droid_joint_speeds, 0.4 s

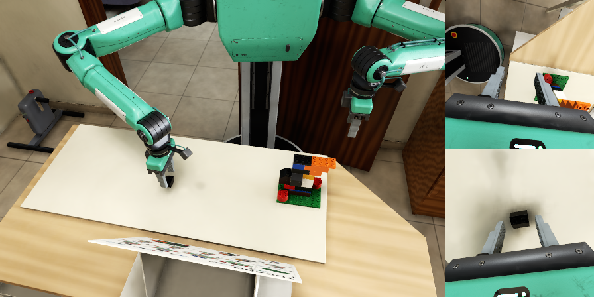R joints 81 60 -98 109 -100 76 -26, 533 -320 45, 0 1 -100, 97 -23 0, 52. L joints 78 56 -76 128 87 -97 -30, 453 233 174, 1 0 -100, 98 -18 1, 52. Torso joints 660. Base. Camera 1188 -89 877, -68 -5 -73, -3 100 -5

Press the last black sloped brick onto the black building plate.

[-0.01, 0.00, 0.00, 0.00, -0.01, -0.01, 0.01, 0.89, 0.00, 0.00, 0.00, 0.00, 0.00, 0.00, 0.00, 0.53, 0.000, 0.000, 0.000, 0.000]
